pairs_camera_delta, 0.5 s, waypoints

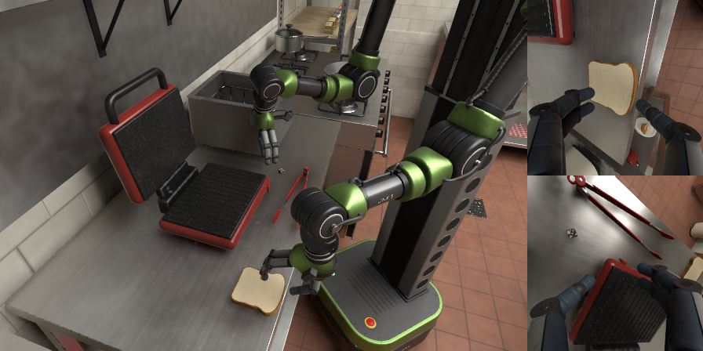R 11 -60 1027, 9 94 32, 25 29 -92, 58, tips 0 -37 145, 12 39 146, -12 39 146. L 39 233 737, -50 55 66, 80 59 11, 57, tips 0 38 145, 12 -36 146, -12 -36 146. Camera 703, 1 -78 -62

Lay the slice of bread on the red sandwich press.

R: position x=+50 y=+0 z=+86 rotation rx=+18.6 ry=-11.4 rz=+0.2 grip=-8 thumb thumb_x=+0 thumb_y=+3 thumb_z=+0 index index_x=+0 index_y=-6 index_z=+0 middle middle_x=+0 middle_y=-6 middle_z=+0 | L: position x=+0 y=+0 z=+0 grip=+1 thumb thumb_x=+0 thumb_y=+0 thumb_z=+0 index index_x=+0 index_y=+0 index_z=+1 middle middle_x=+0 middle_y=+0 middle_z=+1
